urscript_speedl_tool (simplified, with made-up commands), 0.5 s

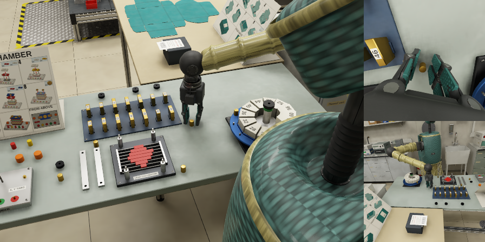R 27 873 1064, 0 100 0, 98 0 -22, 31. Base. Camera 899, -1 64 77, 100 1 0

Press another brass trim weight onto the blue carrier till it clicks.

speedl(in_tool([-0.001, -0.001, 0.002, 0.00, 0.00, 0.00]), a=5)
rq_move(236)
set_base([0.000, 0.000, 0.000])
